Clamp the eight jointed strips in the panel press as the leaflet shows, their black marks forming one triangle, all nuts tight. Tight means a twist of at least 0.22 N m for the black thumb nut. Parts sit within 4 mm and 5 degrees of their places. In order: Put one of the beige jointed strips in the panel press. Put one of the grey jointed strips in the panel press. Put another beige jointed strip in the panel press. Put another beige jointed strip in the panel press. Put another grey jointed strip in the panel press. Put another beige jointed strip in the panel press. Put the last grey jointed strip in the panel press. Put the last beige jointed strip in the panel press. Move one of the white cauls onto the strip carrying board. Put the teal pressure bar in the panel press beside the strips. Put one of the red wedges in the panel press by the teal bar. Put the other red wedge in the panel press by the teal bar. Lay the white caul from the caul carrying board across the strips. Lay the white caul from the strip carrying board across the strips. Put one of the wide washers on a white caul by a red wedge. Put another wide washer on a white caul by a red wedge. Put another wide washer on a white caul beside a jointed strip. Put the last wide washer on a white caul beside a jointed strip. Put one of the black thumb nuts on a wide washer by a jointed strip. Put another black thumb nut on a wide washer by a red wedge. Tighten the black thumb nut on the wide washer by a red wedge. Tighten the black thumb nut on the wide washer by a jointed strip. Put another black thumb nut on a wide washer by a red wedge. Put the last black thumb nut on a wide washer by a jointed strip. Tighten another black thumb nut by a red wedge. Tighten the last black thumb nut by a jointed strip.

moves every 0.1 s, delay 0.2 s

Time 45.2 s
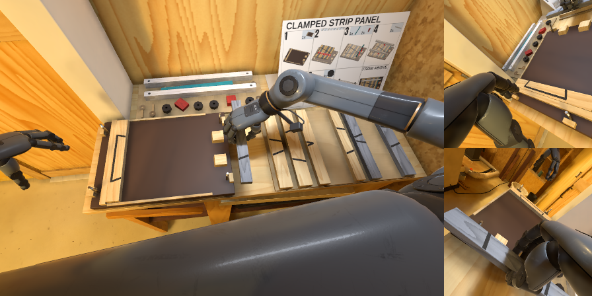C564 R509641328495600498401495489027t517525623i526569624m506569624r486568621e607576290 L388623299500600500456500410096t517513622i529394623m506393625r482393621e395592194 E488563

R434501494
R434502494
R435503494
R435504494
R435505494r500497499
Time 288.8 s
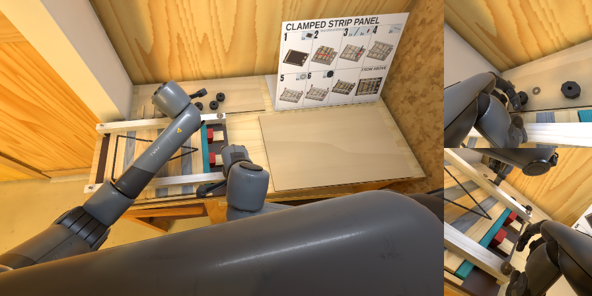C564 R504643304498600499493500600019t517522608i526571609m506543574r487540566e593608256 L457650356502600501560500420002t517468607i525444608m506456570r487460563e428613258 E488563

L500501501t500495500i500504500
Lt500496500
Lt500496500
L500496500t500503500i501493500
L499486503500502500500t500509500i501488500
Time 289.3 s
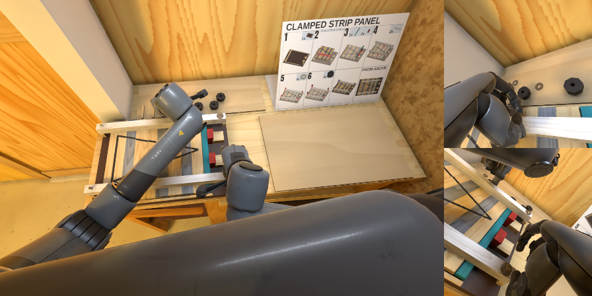C564 R504643303498600499493500600019t517522608i526571609m506543574r487540566e593608256 L457650355501600500562499422000t517462608i524449609m506456575r487460567e429614256 E488563

L498484511500507500500t500515500i502483500
L497503526500516500500t500514501i502486500
L496524538500523500500
L495533543500527500500t500504500
L495533541501525500500
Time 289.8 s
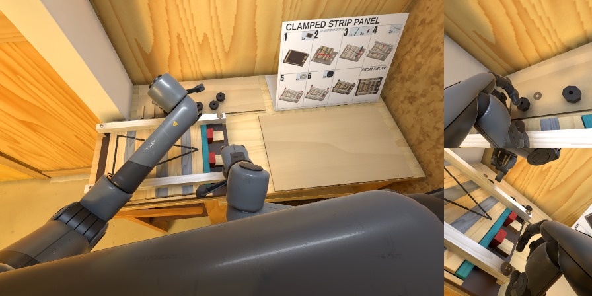C564 R504643304498600500493500600019t517522608i526571609m506543574r487540566e593608256 L456649363501600500548499413016t517476608i526431609m506456575r487460567e427612260 E488563

L496528531501519500500
L498521519501512500500
L499511508502506499500
hold
hold
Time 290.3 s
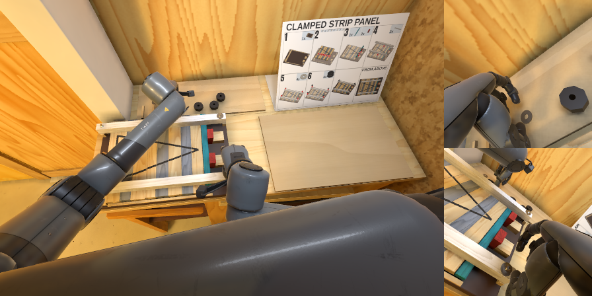C564 R504643303498600499493500600019t517522608i526571609m506543574r487540566e593608255 L455664379501600499516499401019t517478608i526429609m506456575r487460567e426605271 E488563

L500500500500500500500
hold
L501501500
L501503500
L500505500
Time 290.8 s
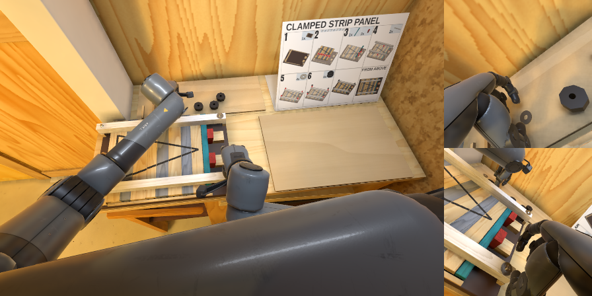C564 R504643303498600499493500600019t517522608i526571609m506543574r487540566e593608256 L454664379501600500515500401019t517478608i526429609m506456575r487460567e426605271 E488563

L500506500
L500506500
L500506500
L500505500
L500504500
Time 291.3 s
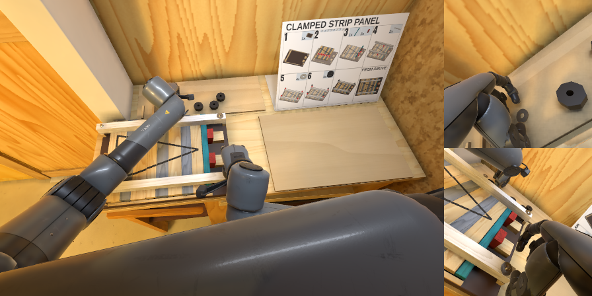C564 R504643303498600499493500600019t517522608i526571609m506543574r487540566e593608256 L455667379501600500515500401019t517478608i526429609m506456575r487460567e427605271 E488563

L500503500
L500503500
L500503500
L500500500
hold
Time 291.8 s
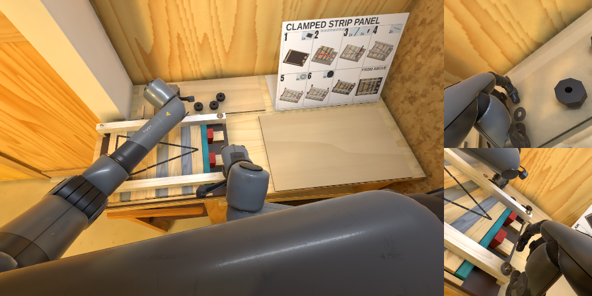C564 R504643303498600499493500600019t517522608i526571609m506543574r487540566e593608256 L455669379501600500515500401019t517478608i526429609m506456575r487460567e428605272 E488563

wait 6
L500501500
Lt500501499
L500502500t500499500i500501500
Lt500495500i500505500
Lt500495500
Li500505500
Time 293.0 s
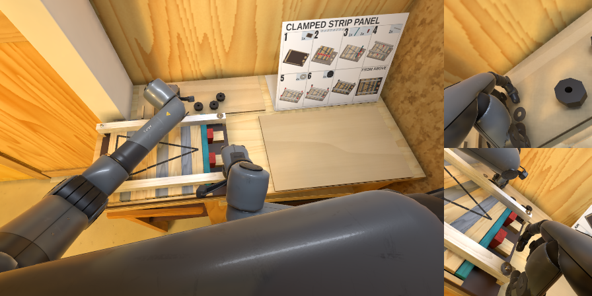C564 R504643304498600499493500600019t517522608i526571609m506543574r487540566e593608256 L455669380501600500515500401020t517479607i526429609m506456575r487460567e428605272 E488563

Lt500498500i500505500
Li500505500
L500502499t500498500i500505500
Lt500497500i500505500
Lt500496500i500504500
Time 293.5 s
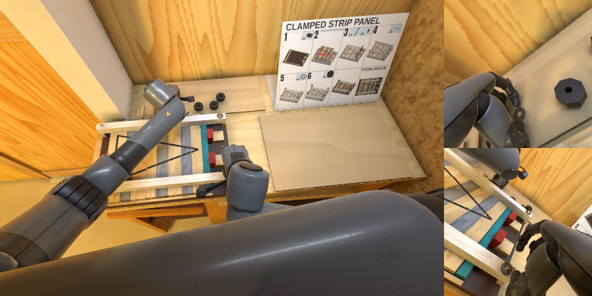C564 R504643304498600499493500600019t517522608i526571609m506543574r487540566e593608256 L455669380501600500515500401011t517474607i525437609m506456575r487460567e428605272 E488563

Lt500501500i500500501
Lt500498500i500502499m500500499r500500499
L499502500t501497499i500503498m500500497r500500497
hold
Lt501496499i500504498m500500497r500500497
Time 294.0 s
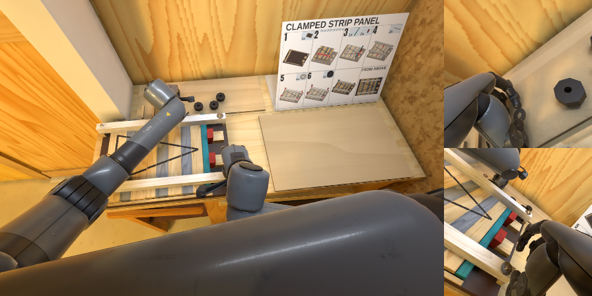C564 R504643304498600499493500600019t517522608i526571609m506543574r487540566e593608256 L455669380501600500515500401008t517473607i525440609m506456575r487460567e428605272 E488563

Lm500500497r500500497
Lm500500497r500500497
hold
L500500500m500500497r500500497
L500498500
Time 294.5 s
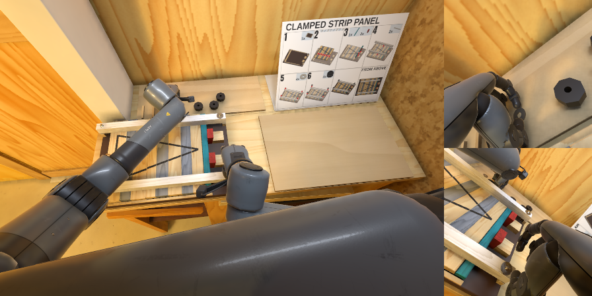C564 R504643304498600499493500600019t517522608i526571609m506543574r487540566e593608256 L455669379501600500515500401008t517472607i525439609m506456570r487460562e428605272 E488563

L500495500
L500492500m500500498r500499499
L500490500
L501479497500498501500
L502466493500496501500
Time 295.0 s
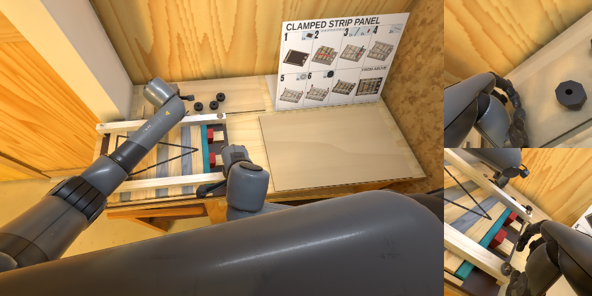C564 R504643303498600499493500600019t517522608i526571609m506543574r487540566e593608256 L455667379501600500515500401008t517472608i525439609m506456567r487460559e427605271 E488563

L507465479500488500500
L512471461499478500500
L511480450499471500500e511518473
L506488449500469500500e508515476
L490493455499469500500e505512478
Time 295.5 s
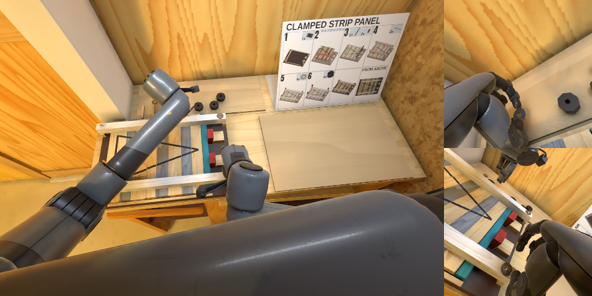C564 R504643303498600499493501600019t517522608i526571609m506543574r487540566e593608255 L458652370501600500533500406008t517472608i525439609m506456566r487459559e427609265 E488563

L470495463499469500500e503509479
L452496475499472500500e497505483
L439497486499477501500e490501489
L433497492498480501500e485499494
L432497495499481500500e484497496
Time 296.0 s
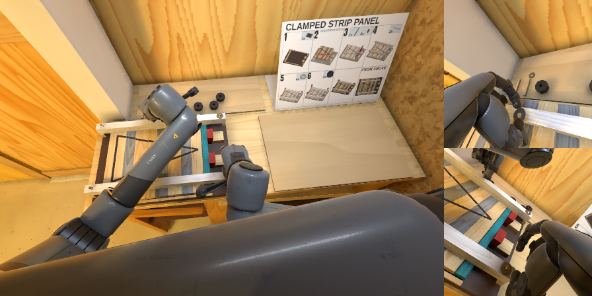C564 R504643303498600499493500600019t517522608i526571609m506543574r487540566e593608256 L450648349501600501575500434008t517472608i525439609m506456566r487459559e427615252 E488563

L433496496500482501500e485496498
L434496496500482501500e485494501
L443498496499484501500
L456500497500488500500
L474502498500493500500
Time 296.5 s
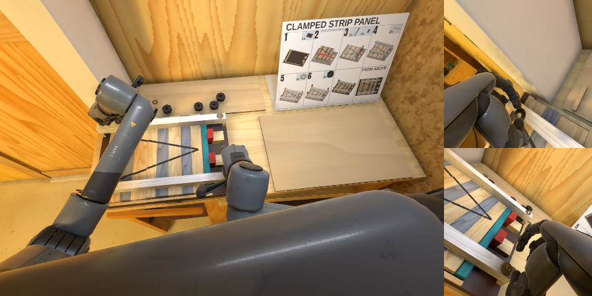C564 R504643303498600499493500600019t517522608i526571609m506543574r487540566e593608256 L411646345501600500595499469008t517472608i525439609m506456566r487459559e419613250 E488563

L491501499
hold
hold
L500500500
L499502500
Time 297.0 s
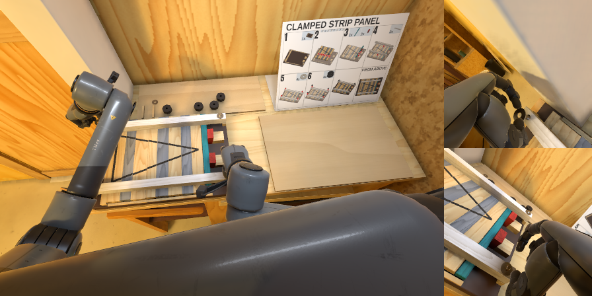C564 R504643303498600499493500600019t517522608i526571609m506543574r487540566e593608256 L398646345501600500598499480008t517472608i525439609m506456566r487459559e417612251 E488563

L499504500
L499505501
L499505501
L500505501
L500506501
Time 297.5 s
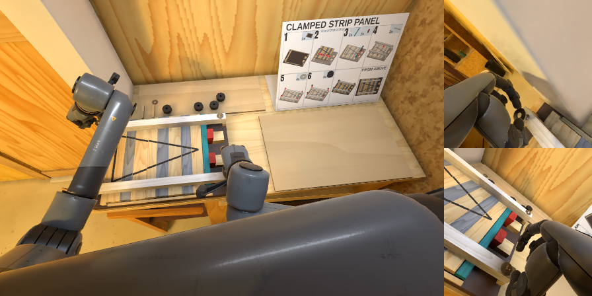C564 R504643303498600499493500600019t517522608i526571609m506543574r487540566e593608256 L398647345501600500598499480008t517472608i525439609m506456566r487459559e417612251 E488563

L499506500
L499505500
L500504500
L501502500
hold
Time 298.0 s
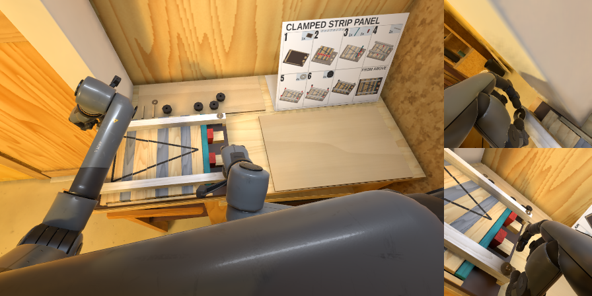C564 R504643303498600499493500600019t517522608i526571609m506543574r487540566e593608256 L397650345501600499598499480008t517472608i525439609m506456566r487459559e417612250 E488563

L500500501
hold
L499500500
L499501499
hold
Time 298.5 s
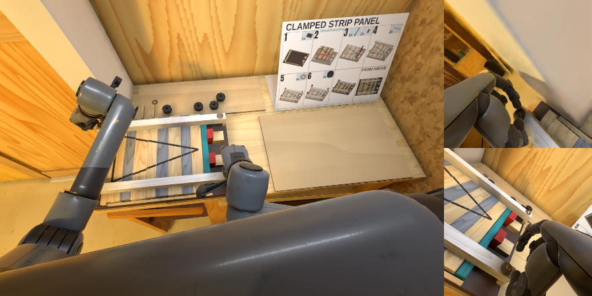C564 R504643303498600499493500600019t517522608i526571609m506543574r487540566e593608256 L397651345500600500598499480008t517472608i525439609m506456566r487459559e417612251 E488563

L500500499
hold
L501501500
hold
L500502500
L499504500
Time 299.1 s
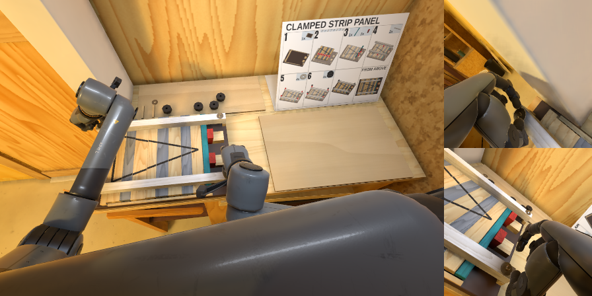C564 R504643303498600499493500600019t517522608i526571609m506543574r487540566e593608256 L397651345501600500598499480008t517472608i525439609m506456566r487459559e418613250 E488563

L500505500
hold
L500500500
hold
hold
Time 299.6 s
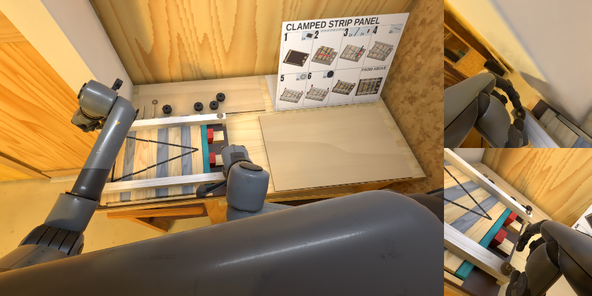C564 R504643303498600499493500600019t517522608i526571609m506543574r487540566e593608256 L397653345500600500598499480008t517472608i525439609m506456566r487459559e418613250 E488563

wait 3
Li500504499r500499499
Lt500499499i500502499
Lt500501500i500499500r500501500
Lr500501501
Lt500502500i500498500
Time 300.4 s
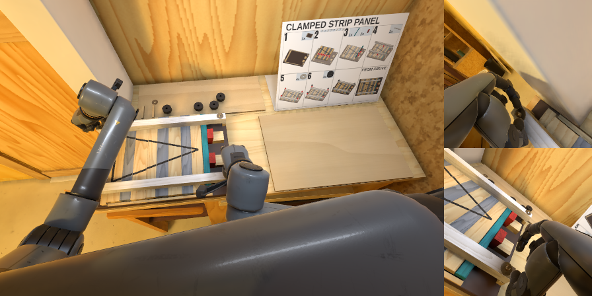C564 R504643303498600499493500600019t517522608i526571609m506543574r487540566e593608256 L397653345501600500598499480008t517472608i525439609m506456566r487458558e418613250 E488563

Lt500503500i500497500
Lt500504500i500496500
Lt500502500
Lt500499500
L503490500t500503500i500494500m500500503r500500503
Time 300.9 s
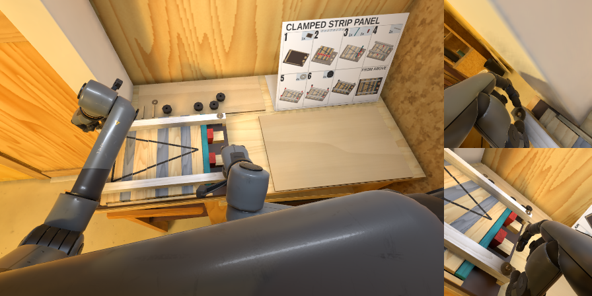C564 R504643303498600499493500600019t517522608i526571609m506543574r487540566e593608256 L397653345501600500598499480013t517476608i526436609m506456566r487459559e418613250 E488563

L507476500500501500500m500500506r500501505
L525479501500503500500m500500506r500501506
L548494501500504500500i500498500m500500506
L562503502500505501500r500500503
L565505504500506500500e522504507
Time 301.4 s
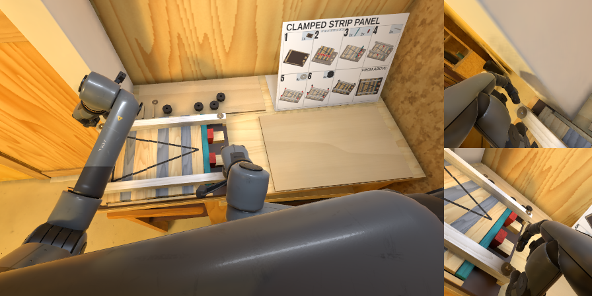C564 R504643303498600499493500600019t517522608i526571609m506543574r487540566e594608256 L405646345501600500597499478019t517479608i526430609m506456571r487460564e419613251 E488563

L558506517500507500500m500500501e520498518
L547508533500508500500e519491531
L528508549500509499500e506481543
L507508559500508499500e490468551
L492512560500507499500e490462551
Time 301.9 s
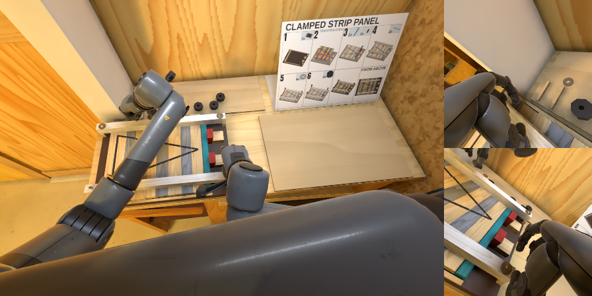C564 R504643304498600500493500600019t517522608i526571609m506543574r487540566e593608256 L435649356500600500594500465020t517479608i526429609m506456575r487460566e431613259 E488563

L487519557501506499500e504463546
L489526541501504499500e512471534
L494531521e516483519
L497523507
L498510501
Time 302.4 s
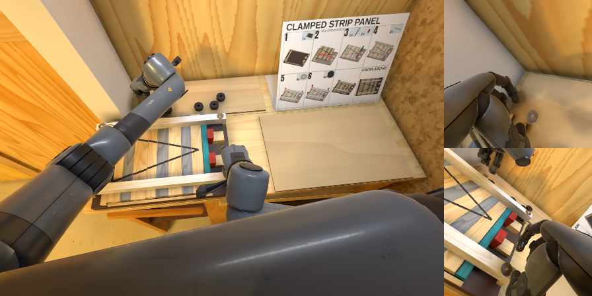C564 R504643303498600499493500600019t517522608i526571609m506543574r487540566e594608255 L433658381500600499590499456020t517479608i526429609m506456575r487460566e433595284 E488563

L498502500
L499501499501500500500
hold
hold
hold
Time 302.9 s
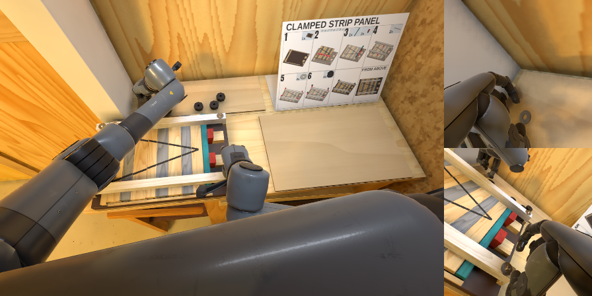C564 R504643303498600499493500600019t517522608i526571609m506543574r487540566e593608256 L432664383500600500589500455020t517479608i526429609m506456575r487460566e436593286 E488563

L499502500
L499504500
L499505500
L500505500
L500505500
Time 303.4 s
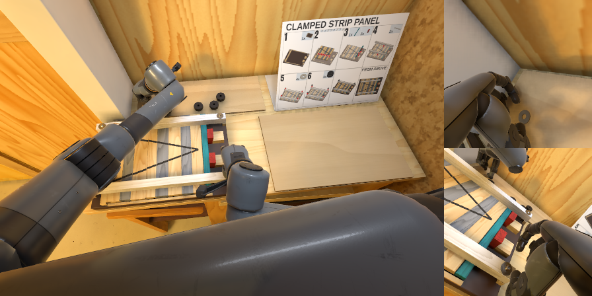C564 R504643303498600499493500600019t517522608i526571609m506543574r487540566e593608256 L432666383500600500589500455020t517479608i526429609m506456575r487460566e436593286 E488563

L500505500
L500505500
L500504500
L500503500
L500503500
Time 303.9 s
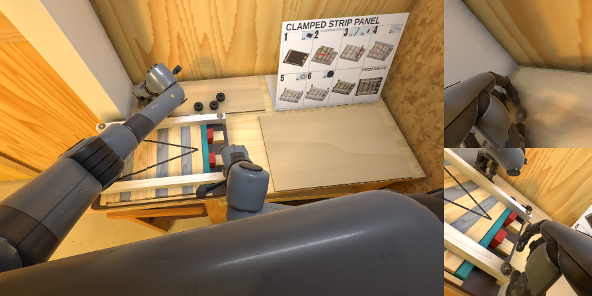C564 R504643303498600499493500600019t517522608i526571609m506543574r487540566e593608256 L432668384500600500589500455020t517479608i526429609m506456575r487460566e438593287 E488563

L500503500
L500500500
hold
hold
hold
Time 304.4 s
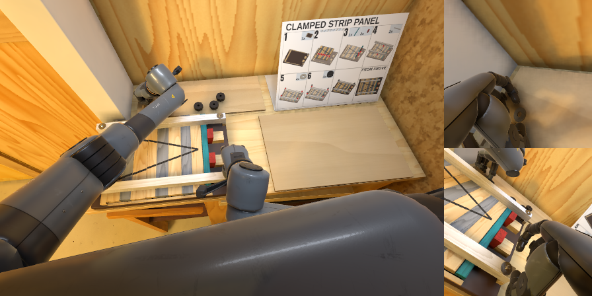C564 R504643304498600500493500600019t517522608i526571609m506543574r487540566e593608256 L432669384500600500589500455020t517479607i526429609m506456575r487460566e439593287 E488563

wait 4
L500501500
hold
L501502499t500496500i499504500
Lt500495500
Li499505500
L499501500i499505500
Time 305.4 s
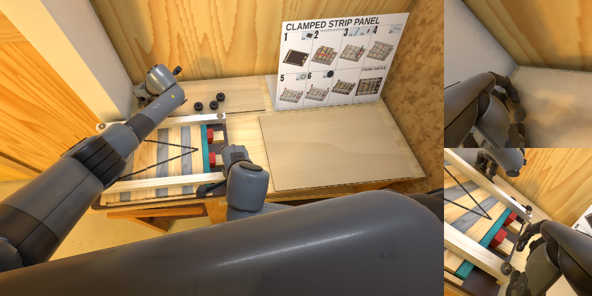C564 R504643304498600499493500600019t517522608i526571609m506543574r487540566e593608256 L432669384500600500589500455019t517478607i526430609m506456575r487460566e439593287 E488563

Lt500498500
L499502500i499505500
Lt500497500i499504500
Lt500497500i499504500
Lt500496501i499504501
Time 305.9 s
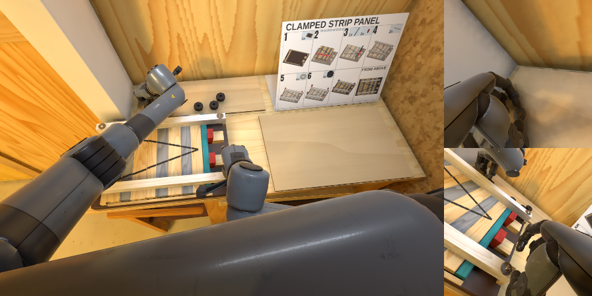C564 R504643304498600499493500600019t517522608i526571609m506543574r487540566e593608256 L432669384500600500589500455011t517474607i525436609m506456575r487460566e439593287 E488563

Lt501500500i500501500
Lt501498499i500503498m500500497r500500498
L500502500r500500497
Lt501496499i500504498m500500497
L499501500t500496499m500500497r500500497
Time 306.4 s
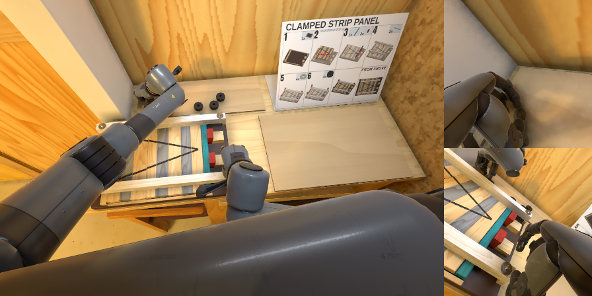C564 R504643304498600499493500600019t517522608i526571609m506543574r487540566e593608256 L432669384500600501589500455008t517472607i525440609m506456574r487460566e439593287 E488563

hold
Lm500500497r500500497
hold
L500499500m500500497r500499497
L499496500
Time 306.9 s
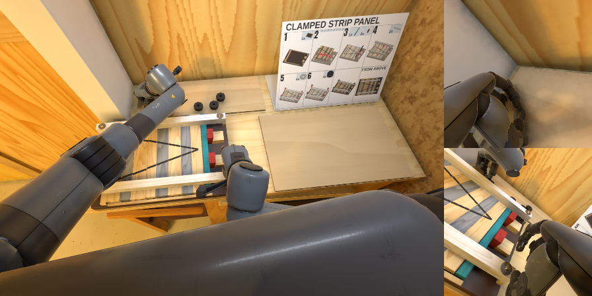C564 R504643304498600499493500600019t517522608i526571609m506543574r487540566e593608256 L432669384500600500589500455007t517471607i525439609m506456570r487460562e439593287 E488563

L499493500
L500492499m500499498r500499499
L500487499
L500476498
L500469490
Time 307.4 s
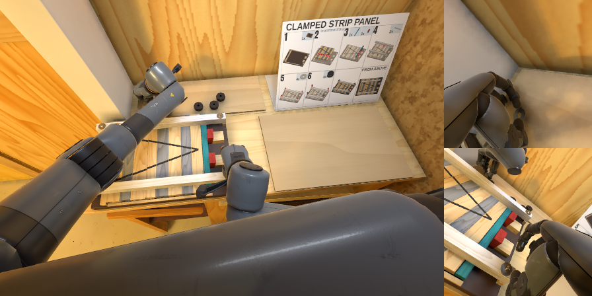C564 R504643303498600499493500600019t517522608i526571609m506543574r487540566e593608256 L432667384500600500589500455007t517472608i525439609m506456566r487459559e437593286 E488563

L499470473
L498474457499499500500
L497484445e469523457
L497493438499499500500e472522452
L498497435499498500500e476520449
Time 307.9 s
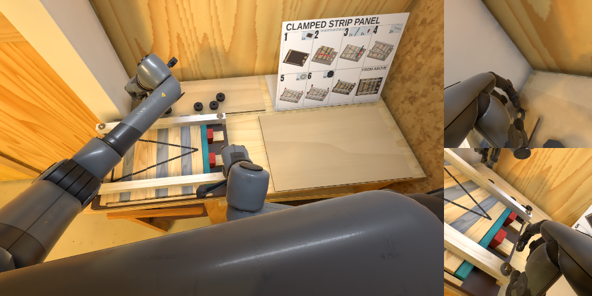C564 R504643303498600499493501600019t517522608i526571609m506543574r487540566e593608255 L432652373500600501590500456008t517472608i525439609m506455565r487458558e424601275 E488563

L498498436e480516449
L498498436499499500500e483512448
L496498436e484508447
L491497437499498500500e484502446
L484497438e482495444
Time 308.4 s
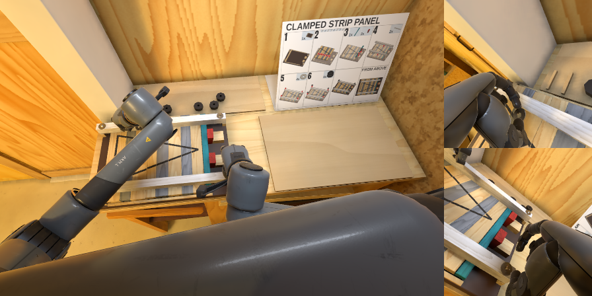C564 R504643303498600499493501600019t517522608i526571609m506543574r487540566e593608256 L430649339500600501591500458008t517472608i525439609m506455565r487458558e411610248 E488563

L474497442498498500500e480488442
L466496446498497499500e479481442
L460496451499497499500e479473443
L459496457499498500500
L466498466499498501500
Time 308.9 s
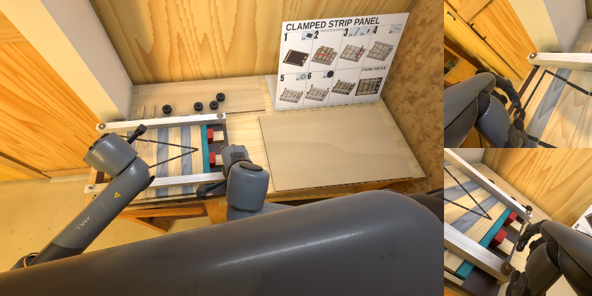C564 R504643303498600499493500600019t517522608i526571609m506543574r487540566e593608256 L419647307501600500592499461008t517472608i525439609m506455565r487458558e400606217 E488563

L476501476
L488501488
hold
hold
hold
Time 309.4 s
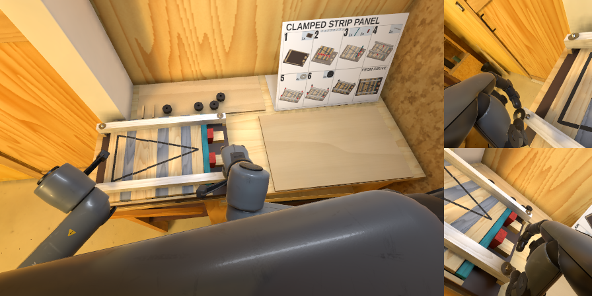C564 R504643304498600499493500600019t517522608i526571609m506543574r487540566e593608256 L404646291501600500593499463008t517472608i525439609m506455565r487458558e395594197 E488563

L500501500
L499503501
L499505502
L500505502
L500505502
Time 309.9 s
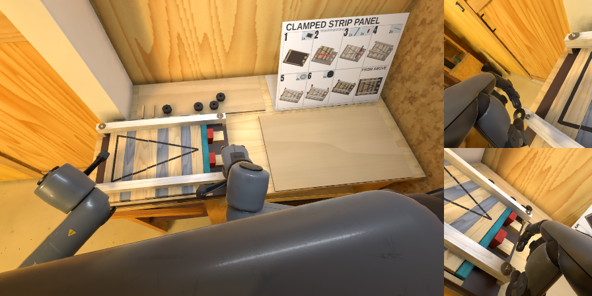C564 R504643304498600499493500600019t517522608i526571609m506543574r487540566e593608256 L403646291501600500593499464008t517472608i525439609m506455565r487458558e395594197 E488563

L500505501
L500506500
L500505500
hold
L501501500
